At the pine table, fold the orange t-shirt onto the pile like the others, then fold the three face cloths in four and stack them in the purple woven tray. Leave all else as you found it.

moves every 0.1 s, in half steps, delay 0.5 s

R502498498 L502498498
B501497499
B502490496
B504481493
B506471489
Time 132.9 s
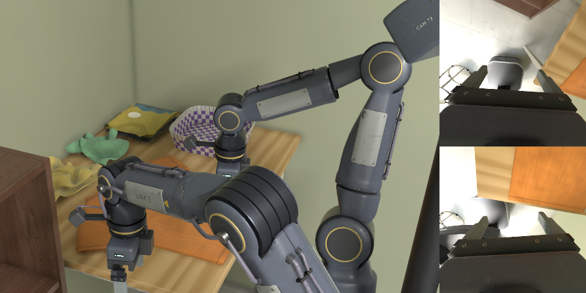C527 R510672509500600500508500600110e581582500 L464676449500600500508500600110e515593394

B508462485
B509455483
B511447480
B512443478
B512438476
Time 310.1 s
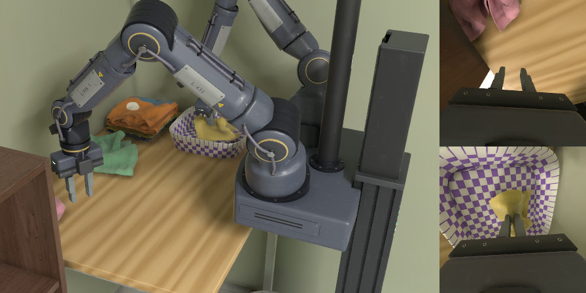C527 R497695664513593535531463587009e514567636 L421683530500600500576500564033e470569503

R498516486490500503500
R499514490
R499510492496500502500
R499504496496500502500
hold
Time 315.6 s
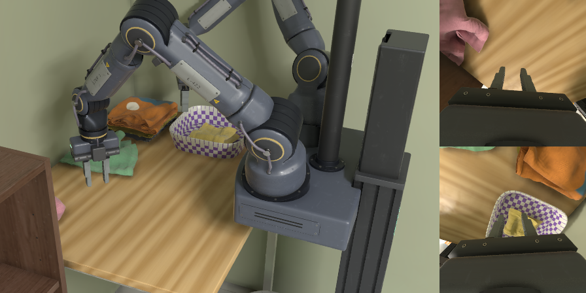C527 R474677653498600497481503598038e534566658 L428683550499600500590501544033e469569512

R478498501499472504500 L513502539500512502500
R478500501498472502500 L513504539500512500500
R476502499500470502500 L512506543500512500500
R474502499501468504500 L510508545500512502500
R471502498501466504500 L512512547500512502500
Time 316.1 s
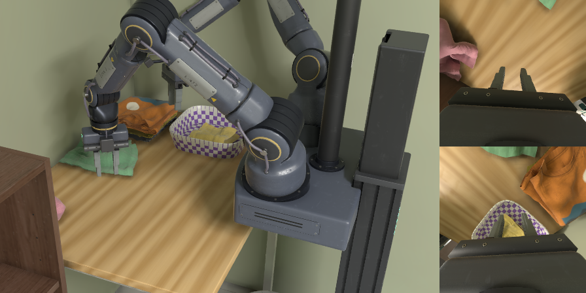C527 R466677654498600496450503587038e530571661 L431684562499600500595501530033e468570519

R473504497501468504497 L510514547500512502500
R471506496501466504500 L510516549500512502500
R469506498501466504500 L510516549500512502500
R471506498499468504500 L508516549500512502500
R471506498499468504500 L508516549500512502500
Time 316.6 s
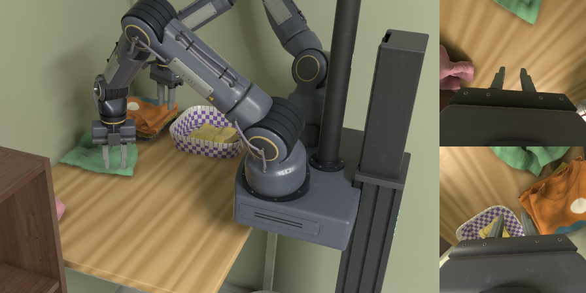C527 R459677654497600494427502568038e527576663 L434686574498600500598502519033e467572526

R473506497501470504500 L508516545500512502500
R477504495501472504500 L507514541500510502500
R479504495501476504500 L507514537500508500500
R482504498501478504500 L506512533500508500500
R483504496500480502500 L506512528500508502500
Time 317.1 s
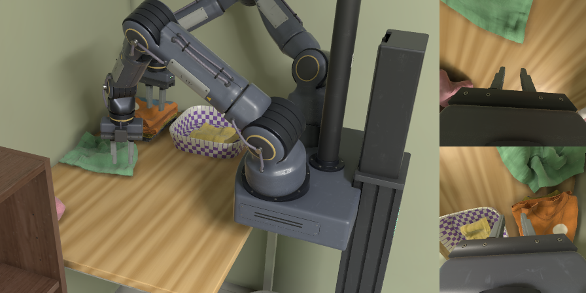C527 R451679654496600492409499542035e522582665 L436690587496600500600504508033e466578537

R488502498500486502500 L505508522500506502500
R492500497500490502500 L502506516
R496500499500494500500e497516504 L503504508500502500500
R498500498 L502500502
hold
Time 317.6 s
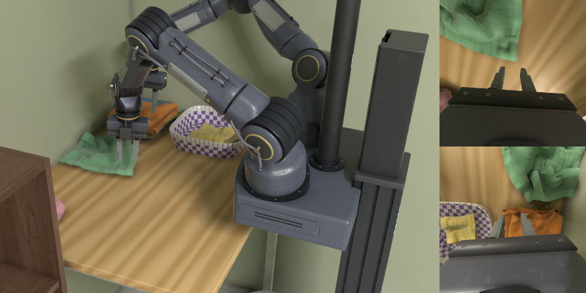C527 R444681653494599491402496517035e518588665 L438695599496600500600504498033e466584546

R502498498500500502500
hold
R502498500500500500500
hold
hold
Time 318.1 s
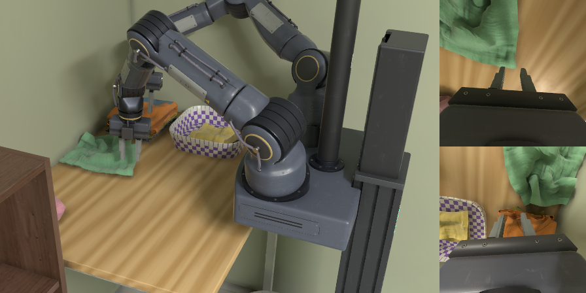C527 R441682653495599490400496509035e516591665 L438697603495600500600505495033e466586549

hold
R501496496
L499498496
hold
hold
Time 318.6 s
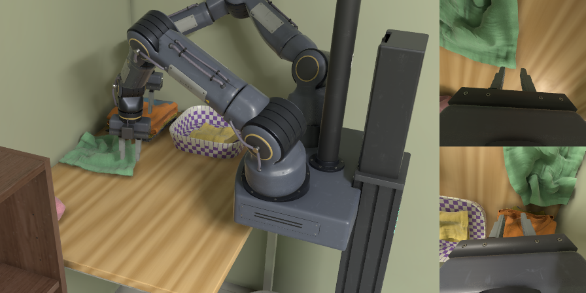C527 R441682653494599490401495509035e516591666 L438696603495600500600505495033e466586549

hold
L502512500500498502500
L500526502500496502500
L500536502501496504500
L498538502501494504500
L500534502501494504500
L500528502
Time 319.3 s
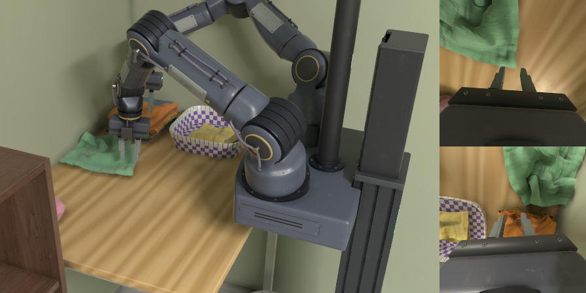C527 R441681653494599490401495509035e516591666 L438696603495600500600505495033e466586548

L502516500500498502500
hold
hold
hold
L500502498
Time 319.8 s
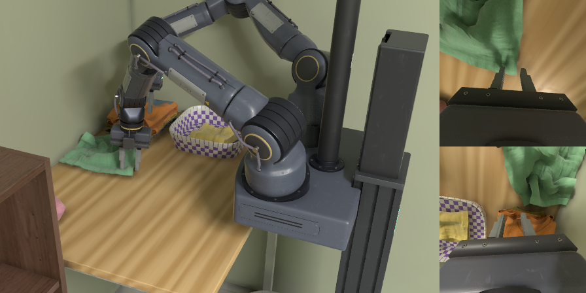C527 R441681653494599490401495509035e516591666 L438706604492600500600508500033e465591553

L500506500
L502506498
L502504498
L502504498
L502504498
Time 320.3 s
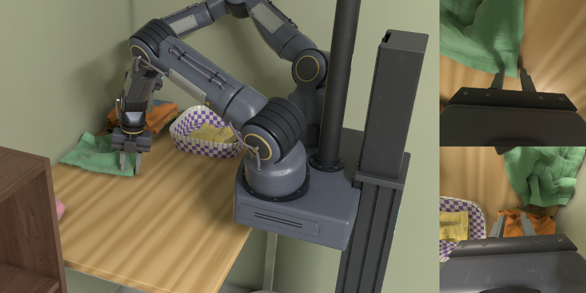C527 R441681653494599490401495509035e516591666 L438708604491600500600509501033e466593554

L502504498
hold
hold
hold
L500504498500500500496
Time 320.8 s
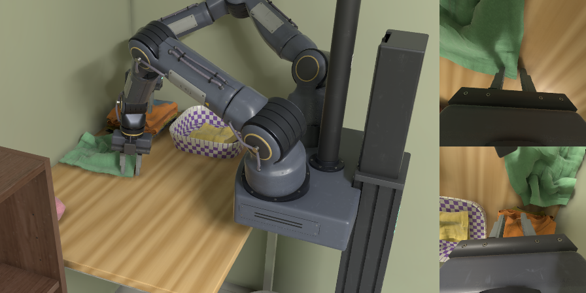C527 R441681653494599490401495509035e516591666 L438710604491600500600509501033e465594555

L498504498
L496504499500500500491
L494504499
L496502499500500500495
L494502497
L496504497500500500494
L496504499
L496502499500500500493
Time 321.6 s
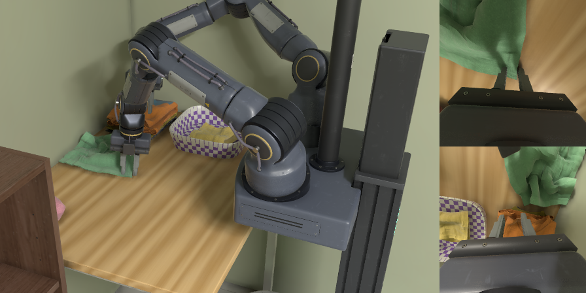C527 R441681653494599490401495509035e516591666 L437710604491600500600509501024e465595555

L492504497500500500493
L496504497
hold
L500504498
hold
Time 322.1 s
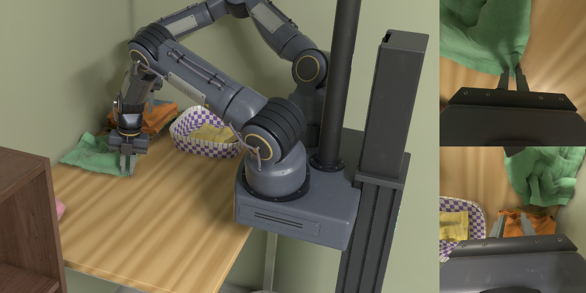C527 R441681653494599490401495509035e516591666 L435710604491600500600509501014e465595555

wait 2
R501500496 L501500496
R501500494502498500500 L501496494
R499500490502496500500 L503494490
R498502486502496502500 L504492485
R498506482504496501500 L506492481502500500495
R497510476504494501500 L505494477502500498500
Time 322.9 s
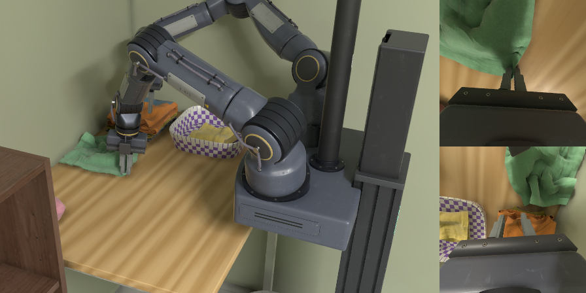C527 R441681653494599490401495509035e516591666 L434710604491600500600509501007e464596554

R494514469504492499500 L508496467500498498500
R493518465504490499500 L511498458
R491522461504490501500 L512498450500496500500
R491524459504490503500 L513498446500496498500
R491526459506490501500 L513498444500496498500
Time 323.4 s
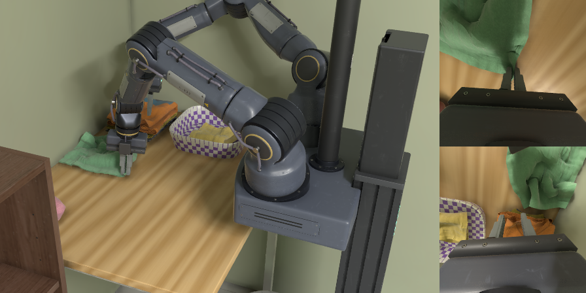C527 R441683651494600492400495506035e515591664 L435708602491600500600509501005e464593552

R491524459506490501500 L513498446500496498500
R491520465504490501500 L512498454500496498500
R494518469502492502500 L511498460
R495512478502494502500 L508498471500498500500
R498508484502496500500 L505498479500498500500
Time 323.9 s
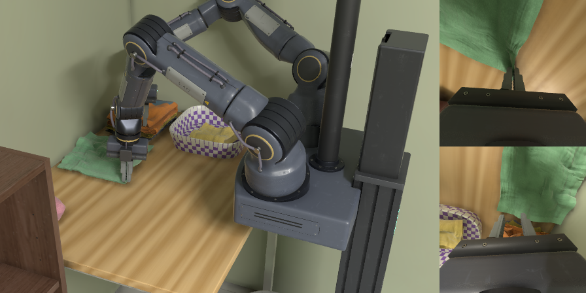C527 R438688641494600495400494497035e510593660 L437708590492600500600508503003e464588546

hold
hold
R502498500
hold
hold
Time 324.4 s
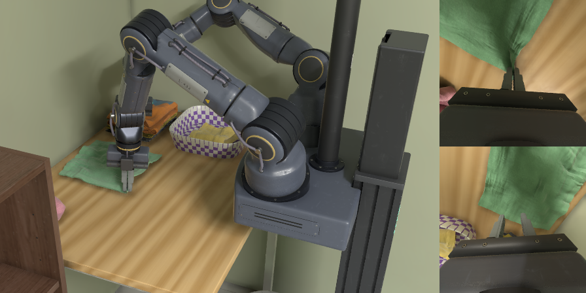C527 R436694632493600499401493488035e504596654 L440708578493600500600507507003e464583540

hold
R508500497500504502500 L502500498500502500500
R513500494500510502500 L502500498500504500500
R523502491500518500500 L502498500500508502500
R531504488500524500500 L502498500500512502500
R538506485500530502500 L502498498500514502500
R540506485500534502500 L502498498500516500500
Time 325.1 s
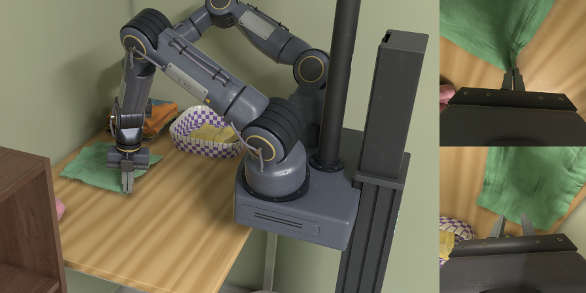C527 R436695631494600499401493488035e504596654 L440708577493600500600507507003e464583540

R540508483500534502500 L500498500500518500500
R538510485500532502500 L500498500500518502500
R535512487500530500500e499490490 L502498498500516502500
R527514488500526500500e495496491 L502498500500516502500
R521524491500522500500e488504487 L500498500500516500500
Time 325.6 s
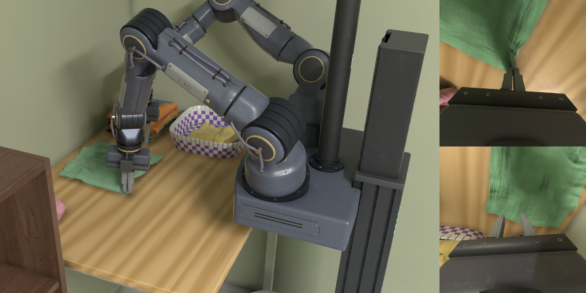C527 R442696629492600500401492506035e506591653 L440708577492600500600508498003e464583539

R519536493500520500500e484514488 L500500500500514500500
R513536494500514500500 L500500500500512500500
R509530495500510500500 L500500500500510500500
R506518497
hold
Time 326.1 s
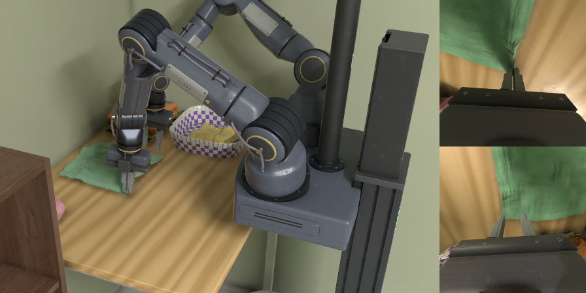C527 R452699625492600503407491535035e506586649 L440707577491600502598509483003e463583538

hold
hold
R502500500
R502506500
R502508500
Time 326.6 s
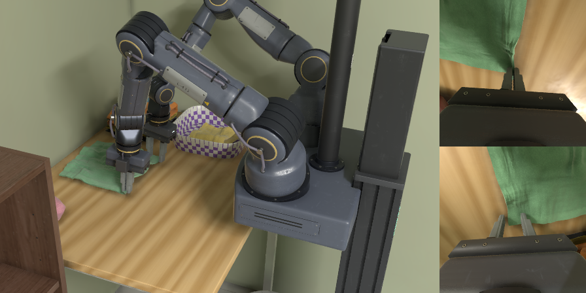C527 R455708624492600504412491546035e503589647 L440708577492600502596509473003e462584536

R500506498
R500504498
R502504500
R502504500
R502506500
hold
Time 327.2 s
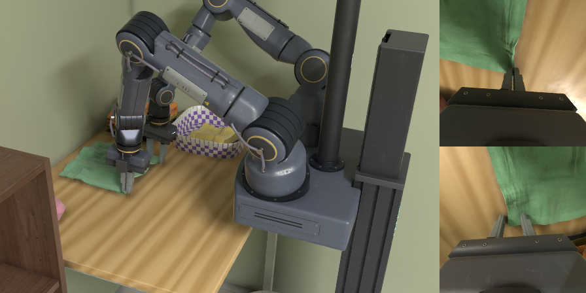C527 R455709624492600504412491546035e502589647 L440708577492600502596509473003e462584536

hold
R500504500500500500495
R498504502
R496504502500500502489
R495504505
R498502502502500500495
R496502502
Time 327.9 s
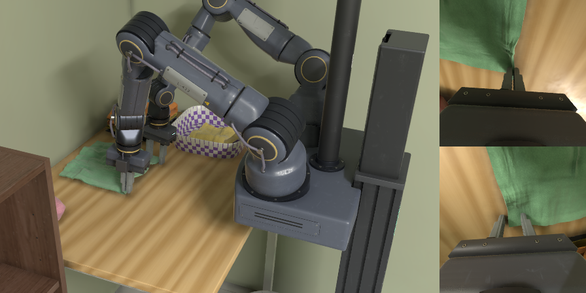C527 R454710624492600504412491546035e502590647 L440708577492600502596509473003e462584537

R498504502500500500495
R498504502
R497504504500500500493
R495504505500500498493
R497504504
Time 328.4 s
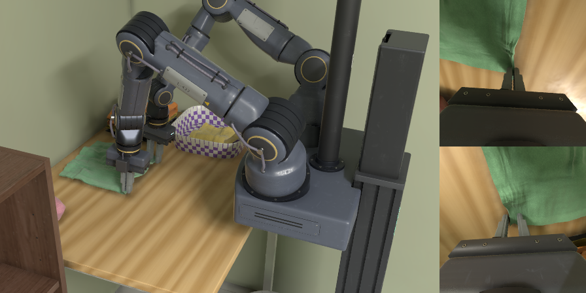C527 R453710625492600504412491546019e502591646 L440708577492600502596509473003e462584536

R498506502500500500500
R502504502
hold
hold
hold
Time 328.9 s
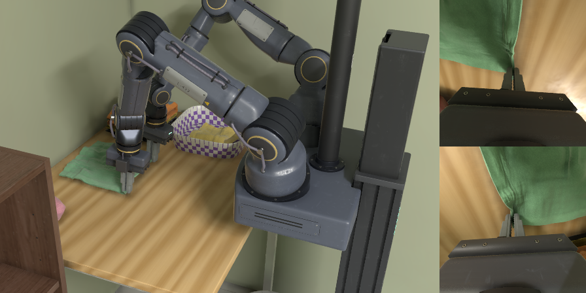C527 R452709625492600504412491546006e502591647 L440708577492600502596509473003e462584536

R504500499500498500500 L504496498500504500500
R508496499500496498500 L504494498
R512490496500494498500 L504492498500506502500
R513486494500492500500 L506492497500506502500
R519484491500492500500 L511490494500506500500
R526486486500494500500 L515490490
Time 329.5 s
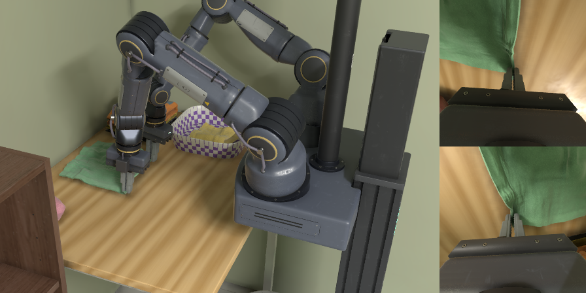C527 R451709626492600504412491546006e502592647 L440708577492600502596509473003e462584536

R534486481500494500500 L522488485500504500500
R540486479502492500500 L532488482500504500500
R545488476500492500500 L538488479
R549490473500494500500 L540490479500502500500
R547492476500496500500 L540492479
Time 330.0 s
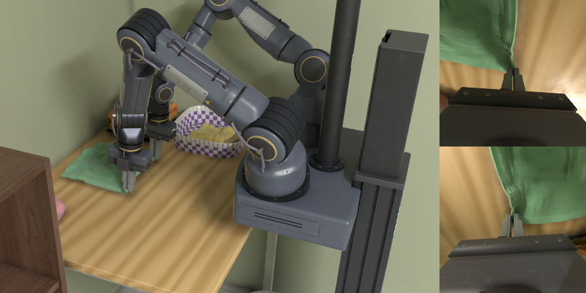C527 R455707624492600503409492541006e503589648 L441706576491600503595509469003e463582535

R545494474 L539494477500502500500
R543498476500498498500 L540498479
R541502476 L540502479
R543506476 L541506476498500498500
R543508474500500498500 L543508474
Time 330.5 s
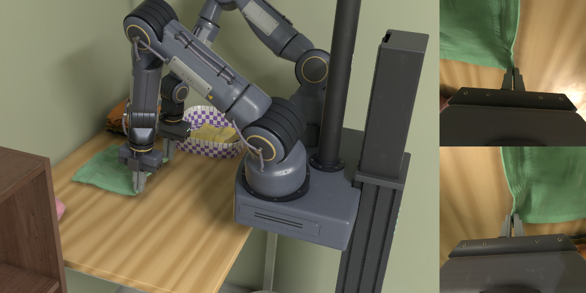C527 R466704618492600503407491535006e506581645 L450703572491600503594509466003e467576535

R543510474e491498479 L543510474499502496500
R541512476499500496500e489504479 L541510476
R538512479e489504475 L537512477498500498500
R532508482498500498500 L534510481498500498500
R523506487 L525506487
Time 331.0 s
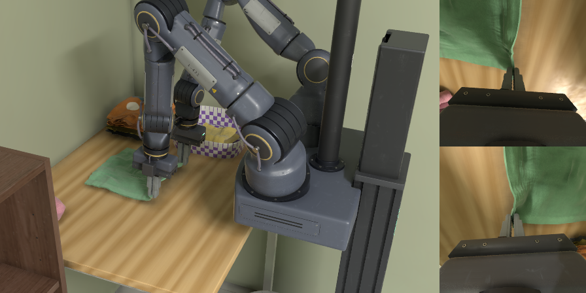C527 R478704612493600503406492534006e506576638 L461704565492600502594508466003e472571539

R515504492 L515504492
R509502495 L509502495
hold
L502500498
hold
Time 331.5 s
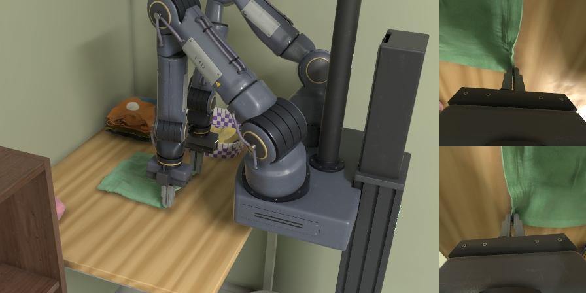C527 R487707607495600502406495534006e504576631 L470706560494600502594506466003e477570548

hold
hold
L502500500
hold
L502500502
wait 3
R498492502 L500492500500500498500
R494482503 L494482503
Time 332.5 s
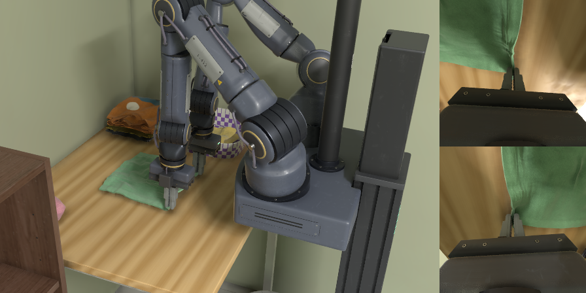C527 R489708606495600502406495534006e503576630 L472707559494600502594506466003e479571552

R490476503 L488476504502500498500
R489474506 L487474506
R485474508500500498500 L485474508
R481472511 L481474511
R477472513 L477474511498500498500
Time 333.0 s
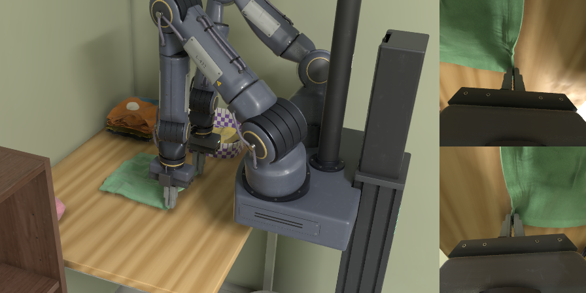C527 R488707606495600502406495534005e504575630 L472706560495600501594505466003e478570550

R472472514 L472472514
R468474516 L468472516
R464476519500500498500 L464476519
R462480521 L460480519
R458482522 L454482522500500498500
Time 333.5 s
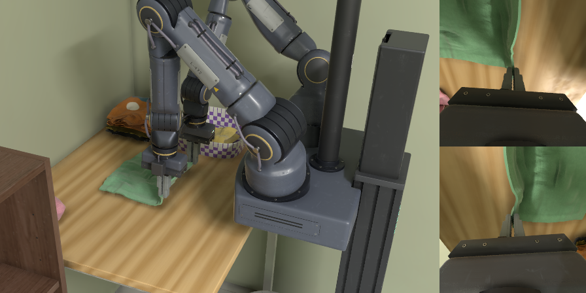C527 R484699608496600502406496534005e509573637 L467699562496600502594504466003e474567534

R456486522 L455488524
R454492522500500500500 L455494524
R452496522 L451498525
R453502524 L450502523500500500500
R455508524500500498500 L452508522
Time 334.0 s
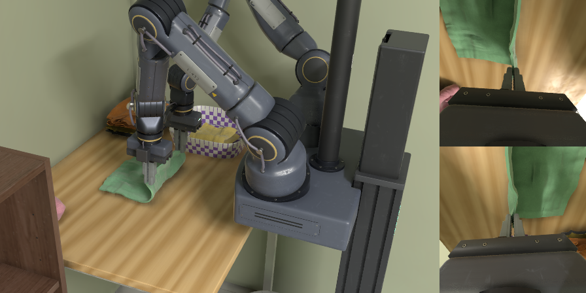C527 R473693613497600501406497534005e512573644 L456693567497600501594503466003e471568526

R458512522 L456512522
R460516519 L458516520500500500500
R464520519 L462520519500500498500
R468522516500500500500 L468522516
R472522516 L472524514
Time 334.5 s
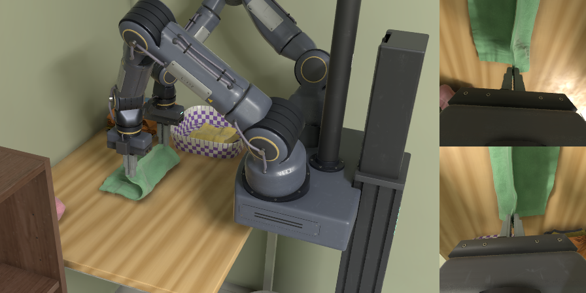C527 R460692620498600501406498534005e510578648 L443692573498600501594502467003e466574525

R475524513 L475526513
R479524511500500500500 L479524511
R483524508 L483522508
R487522506 L487522506500502498500
R491520505500500500500 L491520505
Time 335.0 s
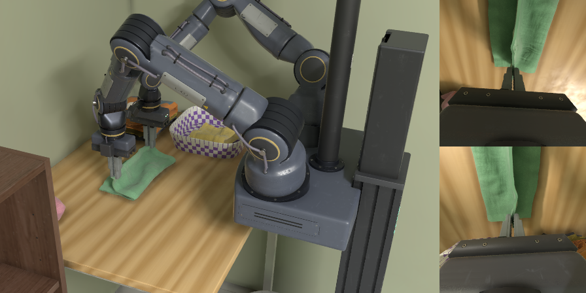C527 R450698625499600501406499534005e505587649 L432698578500600501594501467003e461583529

R494516503 L493516505500500500500
R498508502 L496508501
hold
hold
R502498498
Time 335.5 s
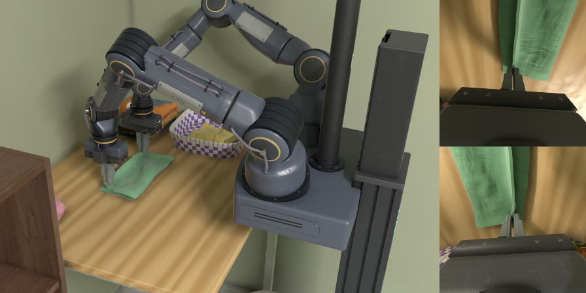C527 R444705628500600501406499534005e501595649 L426705581500600500594500466003e457591532

R502498498500500500506 L502498500500500500510
L502498500500500500508
R502498500498498498517 L502498500498500500519
R500496500
R500496500500500500522 L500498500500500500522
R500496500 L498496500
R498496500500500500512 L498496500500500500528
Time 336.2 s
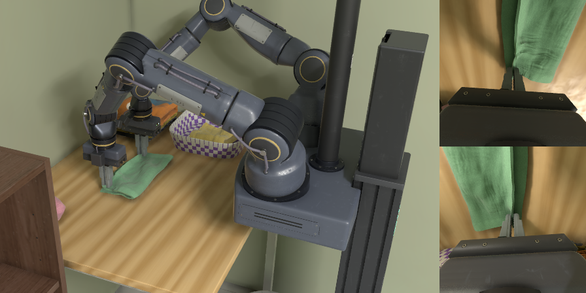C527 R444707628500600501406499534005e500597649 L425706581500600500594500466003e456594533

R496498501 L498498502
R496498502 L496498502
R494498503 L494498503
R490498503500500500497 L490498503500500500497
R486498504 L486498504
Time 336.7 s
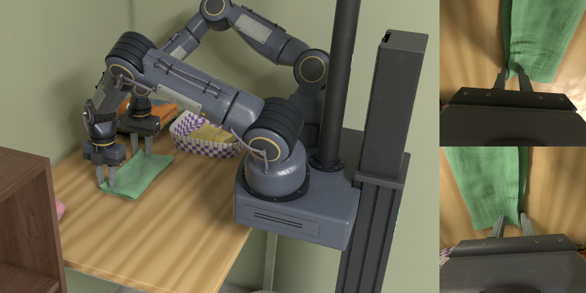C527 R443706628500600500406500534034e500597649 L425706582500600500594500467032e456594533

R483498506500500500495 L482498504500500500496
R481498507 L483498506
R483500506 L483500506
R485498506 L483498506
R486496504500500502497 L487496506500500500496
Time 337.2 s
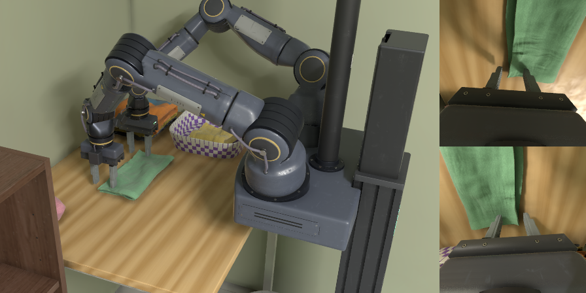C527 R441706629501600499406501533046e500599649 L423706583500600500594500467046e456595534

R490486503 L490486503
R492476503 L492476503
R494470503 L494470503
R498474500 L498474500
R500482500 L500484500
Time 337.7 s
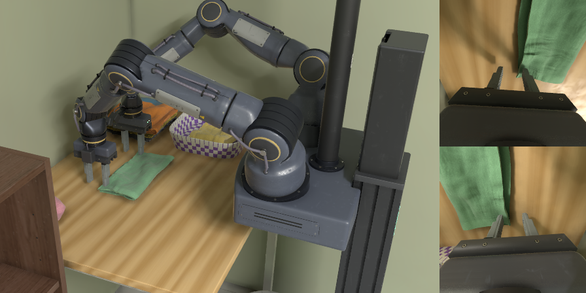C527 R436706631501600499406501533041e498602648 L418706584500600500594500467042e455599535

R502492500500500500497 L502492500500500502497
hold
R502500500 L502498500500500500500
L502500500
hold
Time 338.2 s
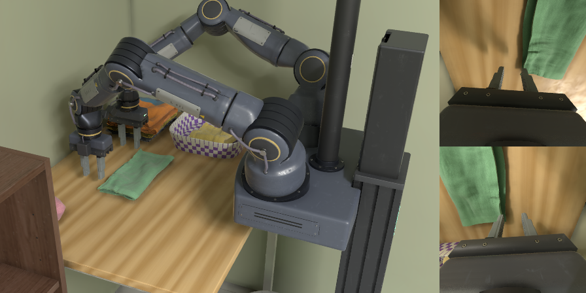C527 R434701631500600499406500533038e499600648 L415701585501600500594499466038e456597535

hold
hold
R504492501500504500500 L502496498500496500500
R506486503500508500503e505498507 L503494496500492500503
R509476507500514500500 L507490495502486500500
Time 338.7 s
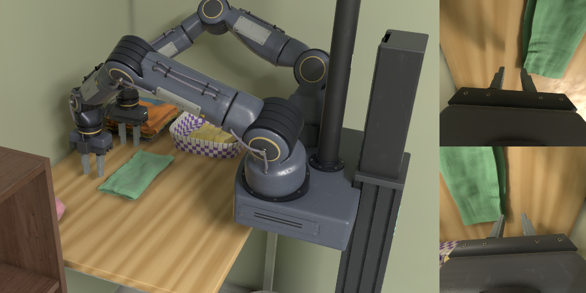C527 R434700631500600499406500533035e499600648 L415700585500600500594500466035e456596535

R513468510502518500500 L511486494502480500500e500492488
R518460514502524500500 L513484492502474500500e503486490
R518458514500528500500 L513484490502470500500e505482493
R520460518500528500500 L515486492502468498500
R523462519500530500500 L515488492502466498500
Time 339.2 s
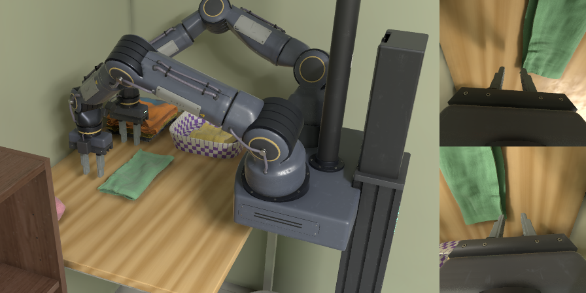C527 R434698632500600499407501537035e499599649 L416699585500600500596500471035e456596535

R521466520500528500500 L515490492502468500500
R520472518500526500503 L515492492502470500500
R523478519500528500500 L515496494502470498500
R525484521500528500500 L513498492502470498500
R529486524500528500500 L515500492502470498500
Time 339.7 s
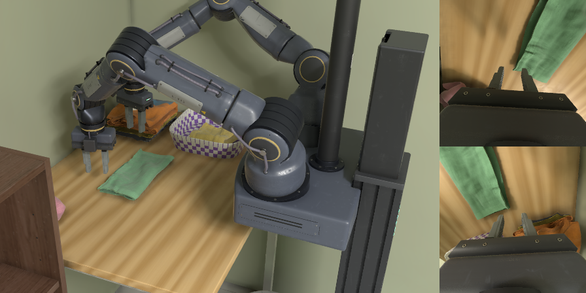C527 R439688636500600500419500559038e504590651 L419696583501600502600499498038e457591532

R532486528500530500500 L515500494502468498500
R534486530500532500500 L517502492502466498500
R536486532500534498500 L517502492501464496500
R537486534500532500500 L517502494501464496500
R537488536500532500503 L517502492501464496500
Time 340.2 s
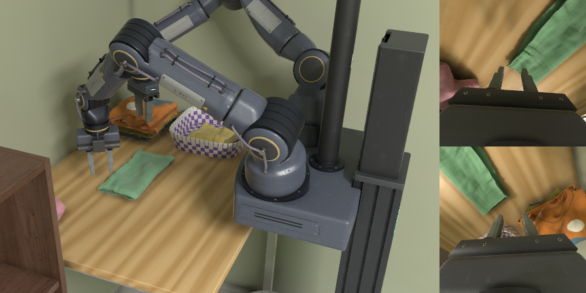C527 R445682642500600500438500578041e511582653 L423695581501600504596498527038e459586531

R539488535500534500500 L519502491501464496500
R539488535500534500500 L515504492502464498500
R541490535500532500500 L515504494502464498500
R539490533500530500500 L517502494501466496500
R534490530500530500500 L515502494501468496500
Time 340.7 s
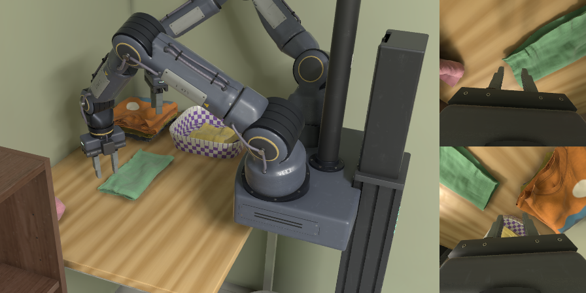C527 R454678651500600500465500594041e518576655 L427696579503600506582494557038e461583532

R532492528500528500500 L513504492501470496500
R530494528500524500500 L513504492502474498500
R527494525500522498500 L511502494502478498500
R525494519500518500500 L509500495502482498500
R520494516502514500500 L508500497502484498500
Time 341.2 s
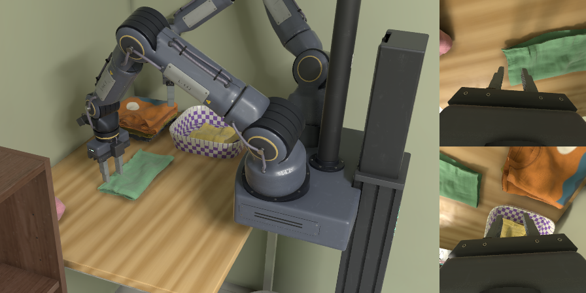C527 R464676661500600500495500600044e527570657 L431697578504600509558491581038e463580532

R513496510502510500500 L508500497500488500500
R509496505500506500500 L506500497500494500500
hold
hold
hold
